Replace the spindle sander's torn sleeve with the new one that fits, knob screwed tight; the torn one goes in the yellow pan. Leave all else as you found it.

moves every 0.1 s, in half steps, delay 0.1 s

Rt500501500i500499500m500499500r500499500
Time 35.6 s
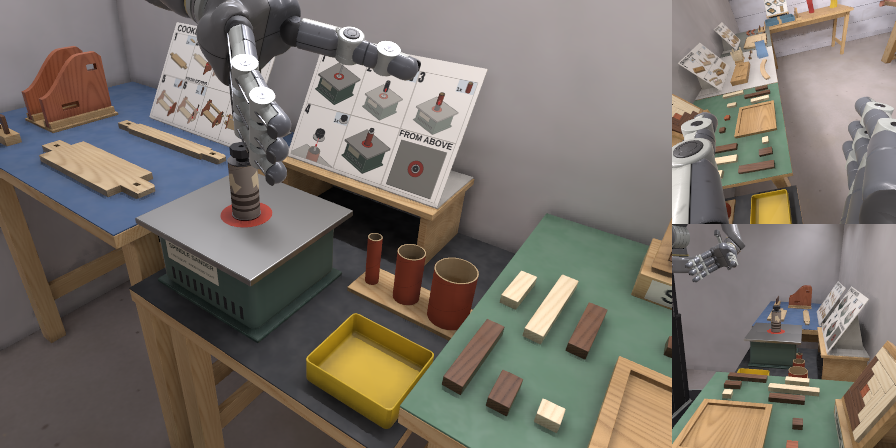C532 R503538367572536441432522430152t500408676i530590678m500590678r470590678e418424385

R497504506504504496500t500509500i500491500m500491500r500491500
R495508514511512493500t500512500i500488500m500488500r500488500
R490514521519518490500t500511499i500489499m500489499r500489499
R489518525525520487500t500508499i500490499m500490499r500490499
R487518527530522485500t500507500i500489500m500489500r500489500
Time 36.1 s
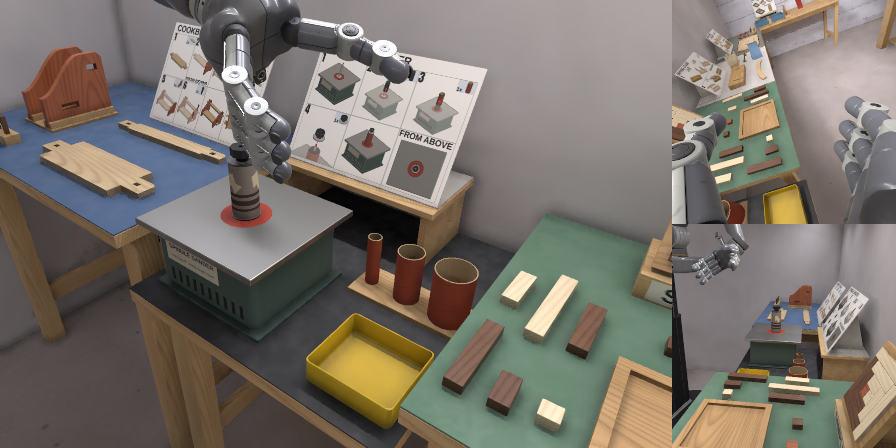C532 R501540371569538438427533440134t500420676i530577678m500577678r470577678e419425387

R487518529532524485500t500507500i500488500m500488500r500488500
R487520531534524485500t500507500i500488500m500488500r500488500
R485520529534522485500t500507499i500488500m500488500r500488500
R485518529534522485500t500508499i500488500m500488500r500488500
R485518529534524485500t500508499i500488500m500488500r500488500
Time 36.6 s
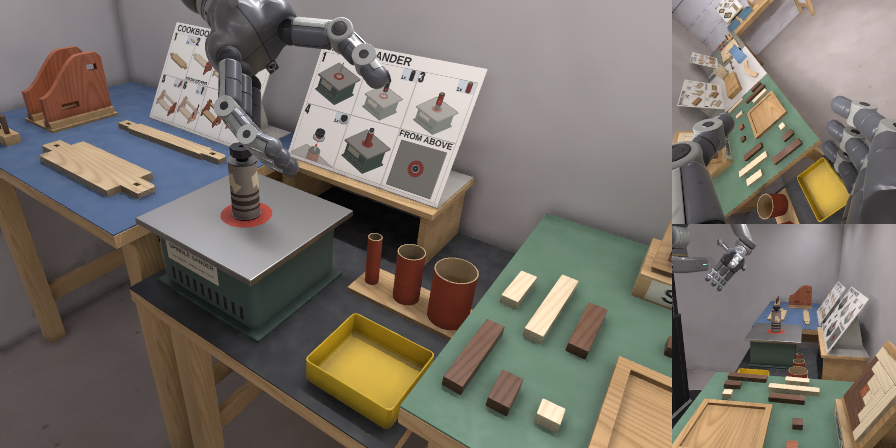C532 R497546379561547436425559471107t500429676i530560678m500560678r470560678e421427388

R485520533534524485500t500509500i500488500m500488500r500488500
R484520535534526485500t500510500i500488500m500488500r500488500
R485520533533528487500t500511500i500489500m500489500r500489500
R484520535533528487500t500511500i500495500m500495500r500495500e511502491
R482520534534528485500t500511500i500496500m500496500r500496500
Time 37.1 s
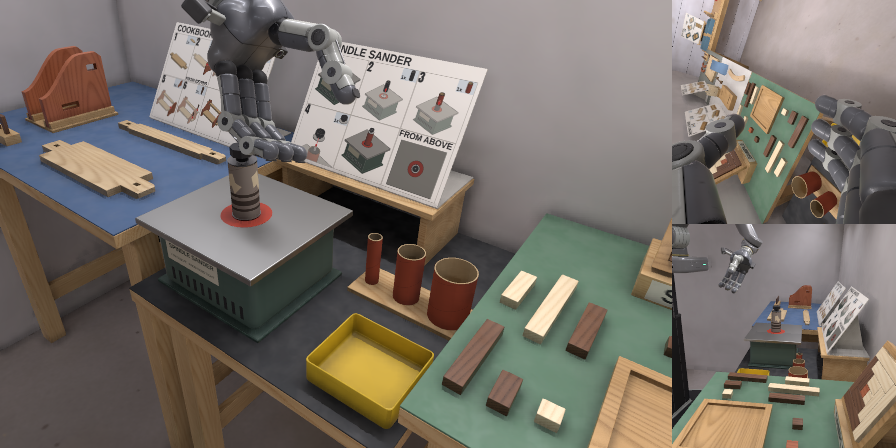C532 R493551388553558439433573511077t500442676i530542678m500542678r470542678e422428388

R482520534534530485500t500512500
R482520536533530487500t500507500i500499500m500499500r500499500
R482520536531532487500t500506499i500495499m500495499r500495499
R482520538531532487500t500503500i500499500m500499500r500499500
R482520538531532487500t500504500i500498500m500498500r500498500
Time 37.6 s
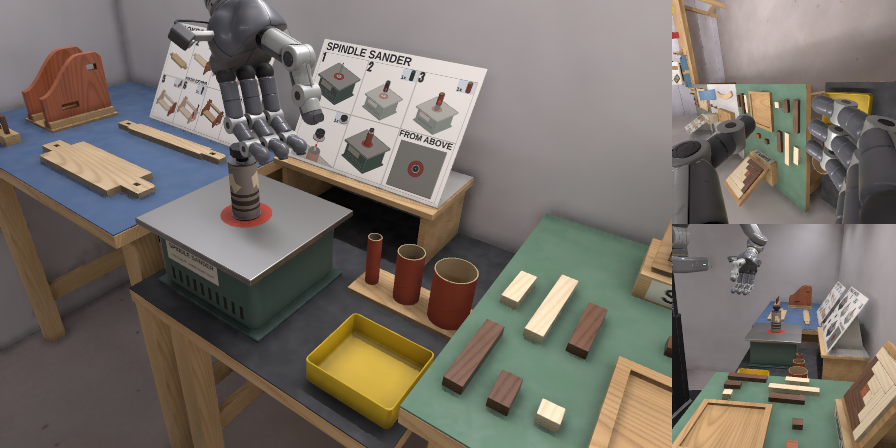C532 R488557398545569444453572551061t500454675i530539678m500539678r470539678e425429388

R480520538531534487500t500513498i500495499m500495499r500495499
R480520538531536489500t500503500i500501500m500501500r500501500
R480520540531536489500
R479518544531538489500
R479518544531540489500e512508497
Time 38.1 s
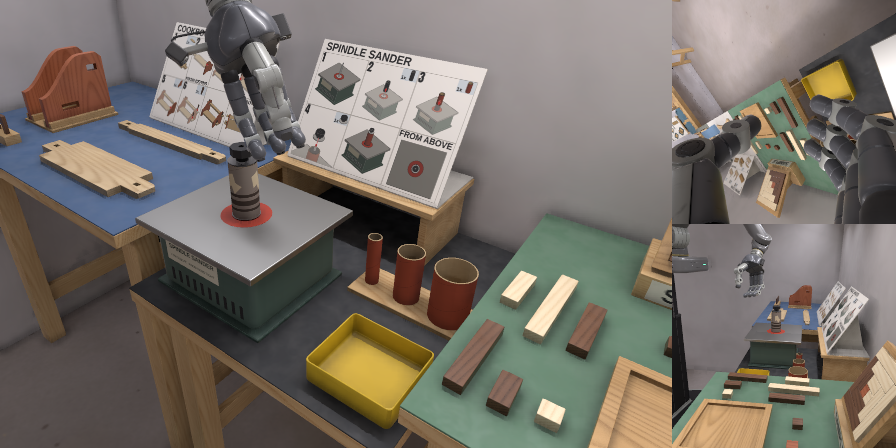C532 R482563410537579452485556581055t500460675i530539678m500539678r470539678e427431389

R477520544531540489500e514508497
R477520544529542491500
R477518548529544491500
R477518550531546491500
R477518550531548493500
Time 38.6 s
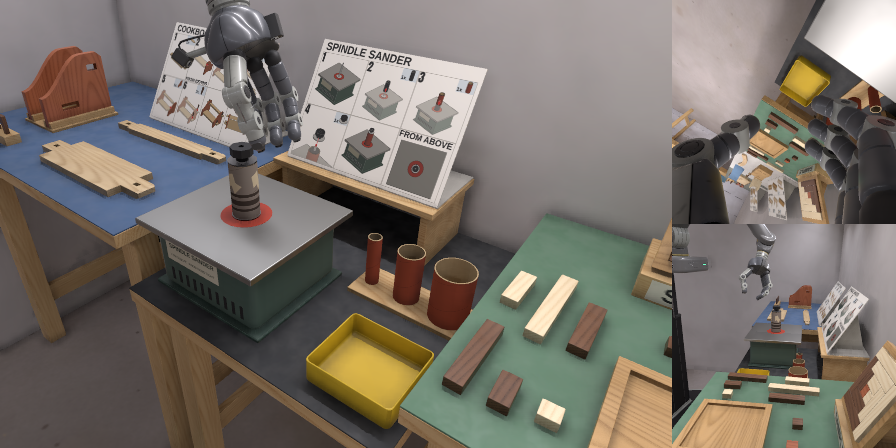C532 R476568423529588462526531591057t500459675i530539678m500539678r470539678e429433390

R475518548529548493500
R475518550527548495500
R474518554526550497500
R474516554526552497500
R474516554526554497500e510512505
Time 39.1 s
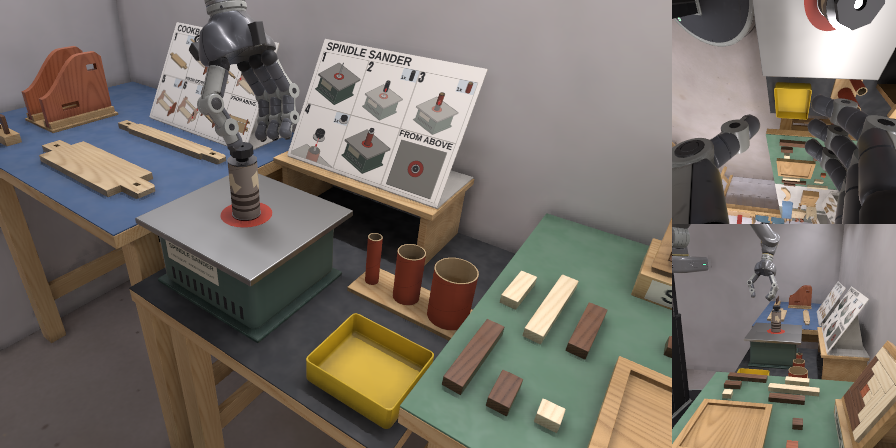C532 R469574438519595474568506573057t500459675i530539678m500539678r470539678e431435392

R474514556526556499500
R474514556526556501500
R474512560524556502500
R472512559524558504500
R472512559521560508500
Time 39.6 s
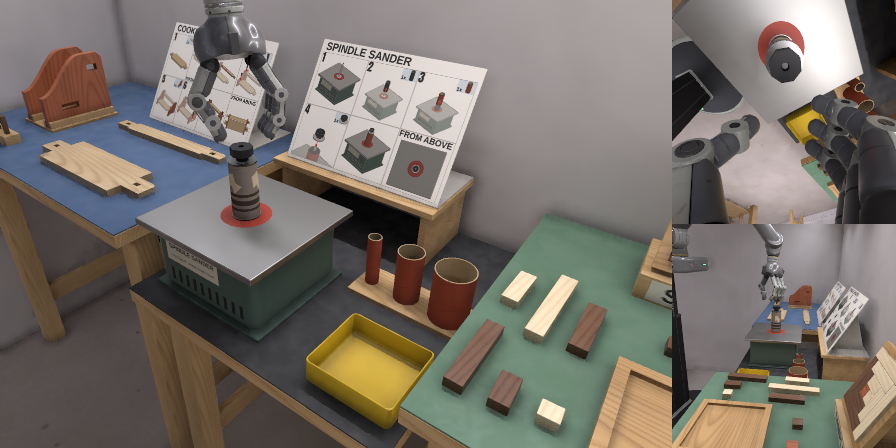C532 R462577454510599489596494527057t500459675i530539678m500539678r470539678e433439395

R477512552519554510500
R482510542515544510500
R489504527509528507500e514512497
R495500510504510504500e511506493
hold
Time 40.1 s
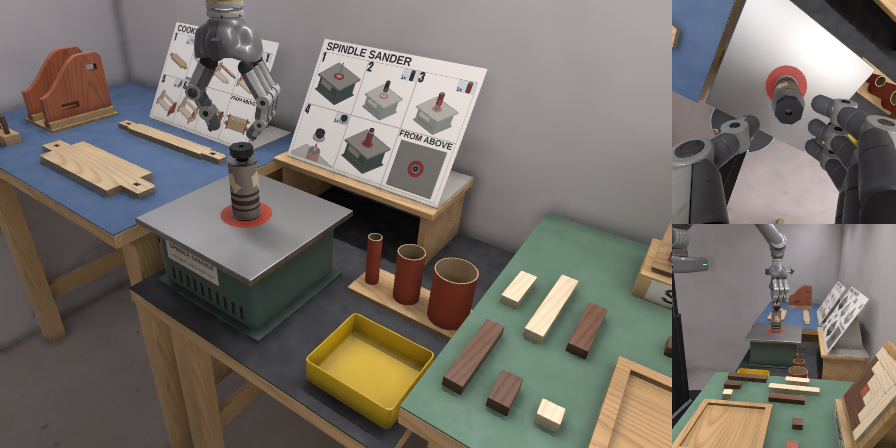C532 R457580466500600499599499487057t500459675i530539678m500539678r470539678e435442398

hold
R500502500500504500500
R502506500500528500500t500502500i500499500m500499500r500499500
R504510498500556500500t500509499i500495500m500495500r500495500
R504512500500582500500t500503500i500499500m500499500r500499500
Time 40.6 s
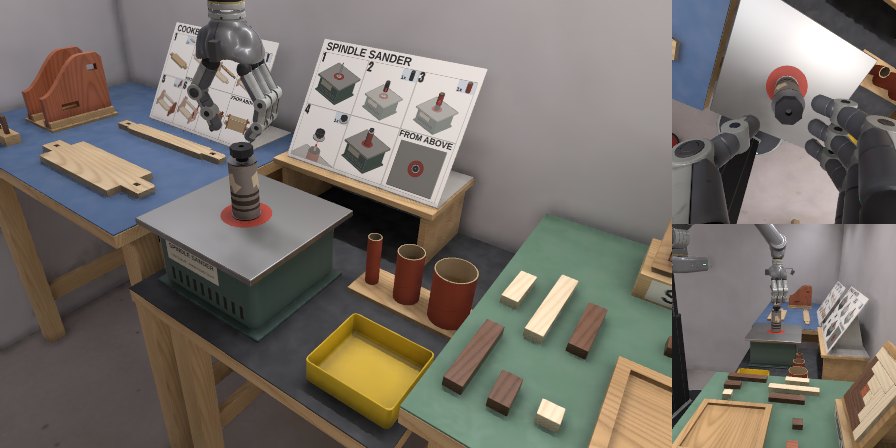C532 R457581465500600500596500472056t500459675i530539678m500539678r470539678e435443398

R506516501500598500500t500511498i500494499m500494499r500494499
R506520501500604498500t500498501i500500501m500500501r500500501e481504526
R506522501500606498500
R504526498500606500500i500502500r500502500
R502530500500602500500
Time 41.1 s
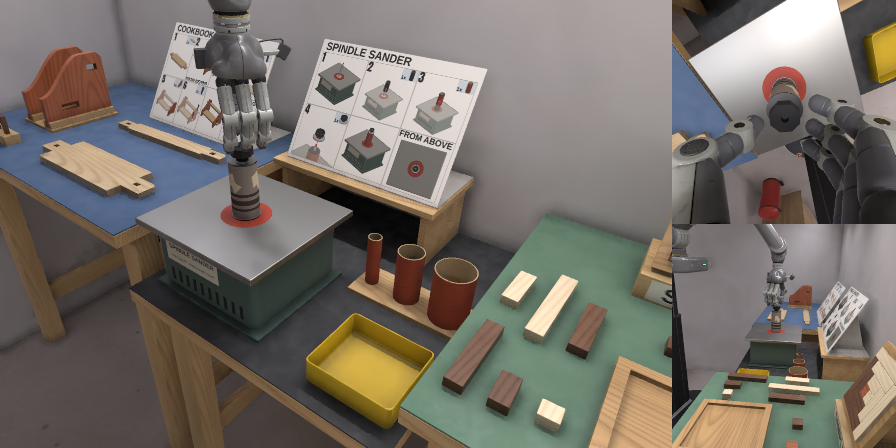C532 R459586466500600500533500406050t500463676i530537679m500537679r470537679e430443405

R502528500500582498500m500500499
R502522500500558498500
R500512498500532498500
Re502502500
hold
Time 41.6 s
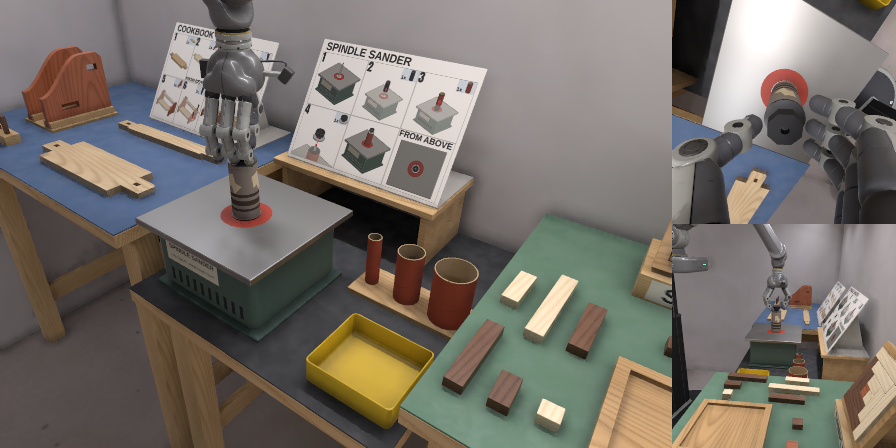C532 R459592465500600500476500403051t500462676i530537678m500537678r470537678e425446413

hold
Rt500504500i500497501m500496501r500497501
R500500502500498500500t500512500i500489501m500489501r500489501
Rt500512500i500489500m500488500r500489500
Rt500511500i500488500m500489500r500488500
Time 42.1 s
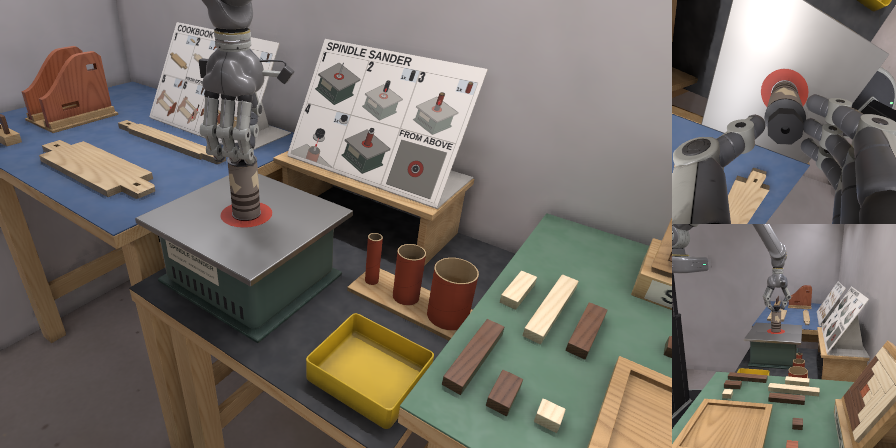C532 R459592466500600500477500403040t500468676i530531679m500531679r470531679e426446412

R500498500500498500500t500504498i500499499m500497498r500499499
Rt500512495i500497498m500492497r500497498
R500500502500498500500t500521491i500494497m500487495r500494497
Rt500521491i500493497m500486496r500493497
Rt500523491i500491498m500481495r500491498
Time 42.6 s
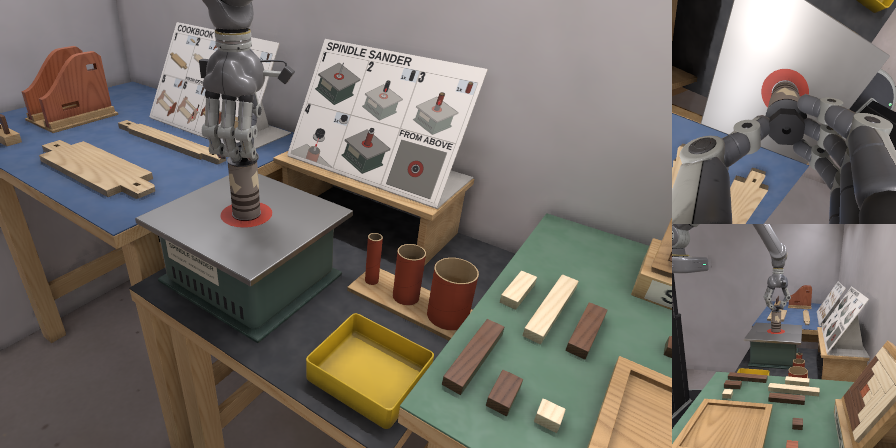C532 R459592466500600500478500402033t500474675i530522676m500531678r470522676e426446412

R500496498500498500500m500479495
R500496498502492500500i500495499m500479494r500495499
R498496496502480500500m500477494r500497500
R498496496502448500500t500521492i500498500
R498498496500414500500t500520492
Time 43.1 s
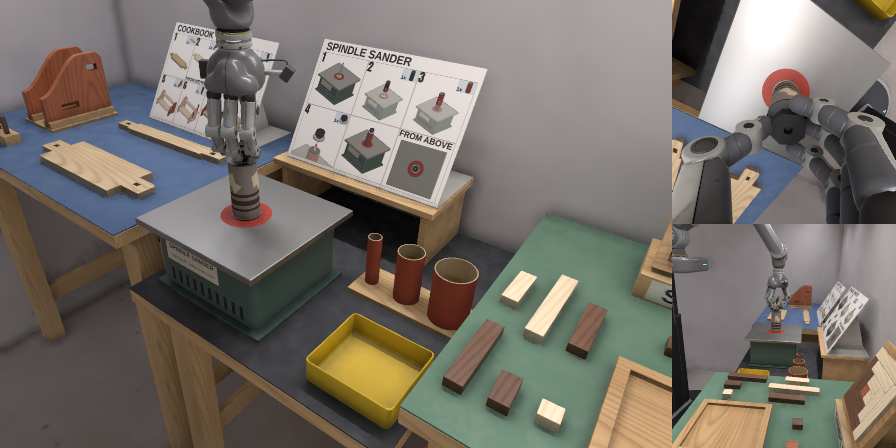C532 R459592466500600500491500400033t500476675i530514674m500532679r470514674e427447412

R498496496500398500500t500519493i500500501m500478494
R498496496502394500500t500518494i500501501m500479495r500501501e535504469
R501498494502394502500t500516495i500502501r500502501
R503498494502396502500t500514495m500481496r500503501
R502498496502396500500t500514495i500503500m500484496
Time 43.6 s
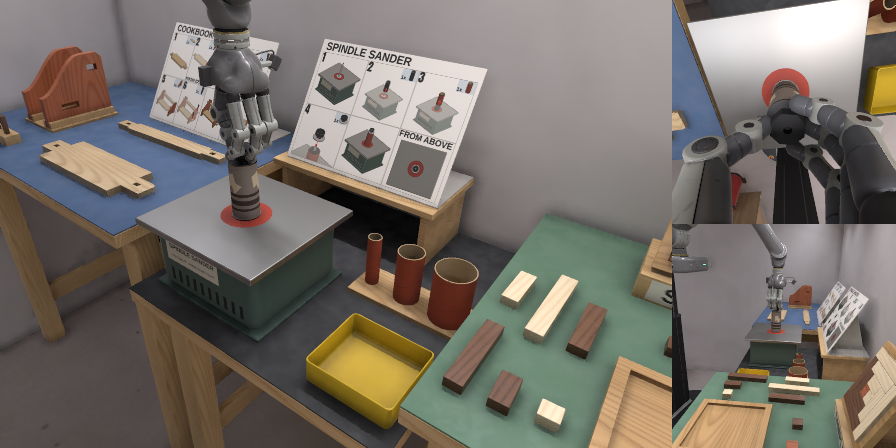C532 R458592466500600499576500435033t500475676i530515675m500531679r470515675e434448406

R502498496502396500500t500512496i500503501r500503501e531510471
R504498496500396500500t500511496m500485496
R504498498500394500500i500502501m500484496r500502500
R504498498500394502500
R504498498500396502500e533518473
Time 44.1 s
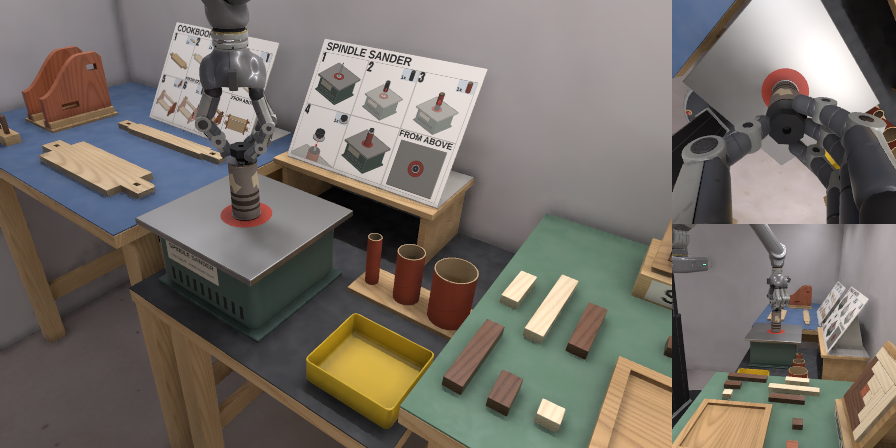C532 R458592465500600500596500528033t500474676i530518676m500531679r470518676e441450400

R504498500502396500500t500513496m500484496
R504498500502394500500t500514495i500499500r500499500
R504498500500394500500t500515495m500484496
R504498502500396500500e524520480
R504498502500398500500
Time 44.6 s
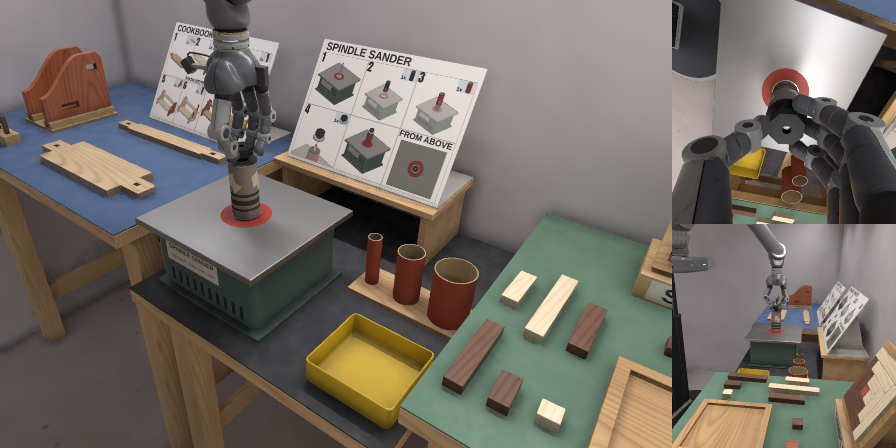C532 R458591465500600500530500595033t500474676i530518676m500530679r470518676e447454394

R504498502500398500500
R504498504500398500500
R504498504500400500500t500513496i500501500r500501501
R502498504500400500500m500485496r500501500e517518488
R502498504500400500500t500512496
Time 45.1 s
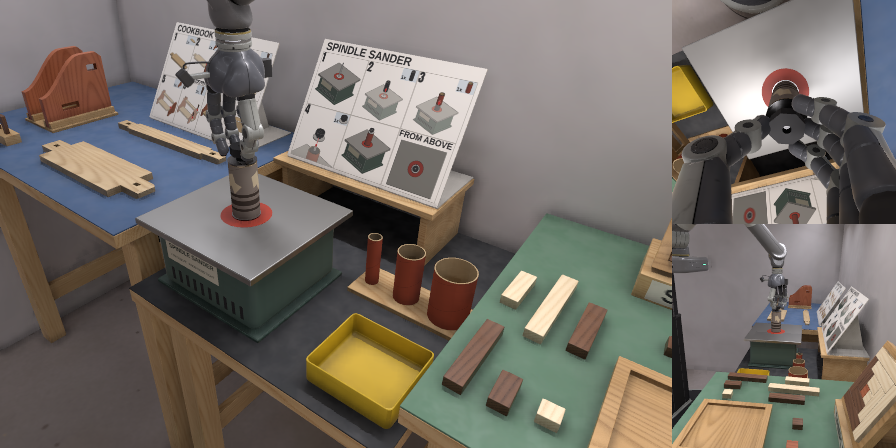C532 R459591465500600500439500580033t500474676i530518676m500531679r470518676e452458390

R501500506500400500500i500501500r500501500
R499500506500400500500
R500498504500400500500e511514491
R498498504500400500500
R498500504500400500500t500513496m500484496r500499500
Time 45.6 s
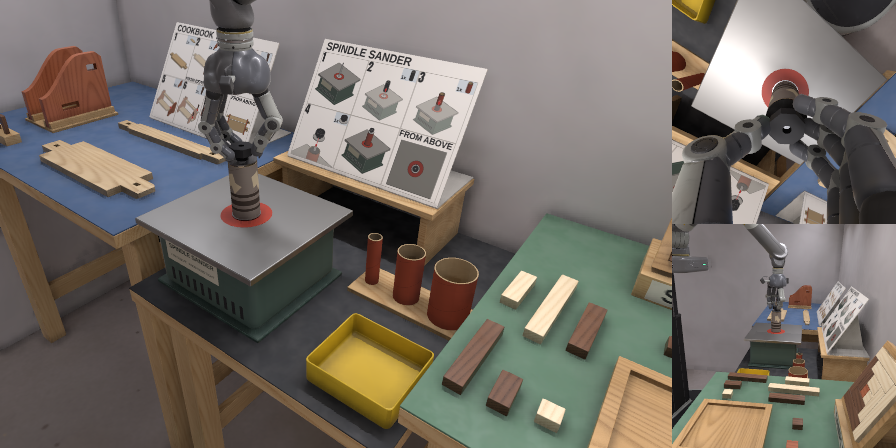C532 R460591465500600500400500497033t500474676i530519676m500531679r470519676e456462387

R498498504500400500500
R498498502502402500500e511516487
R496500502502402500500e520528480
R496498500500416500500e518524484
R498500500500456500500
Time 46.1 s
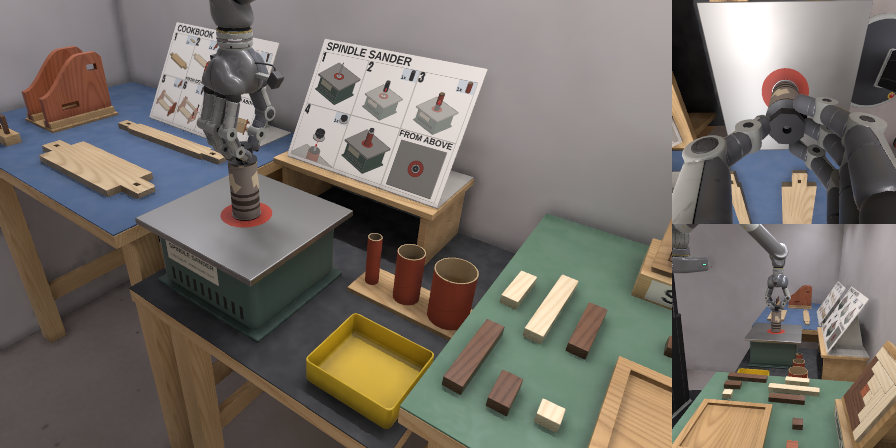C532 R459591466500600500442500418033t500474676i530519676m500531679r470518676e459467384

R498500500500488500500t500511496r500501500
hold
Rm500485496
Rt500507498m500491498
Rt500501500m500498500
R498500498500504498500t500499500i500501500m500501500r500501500
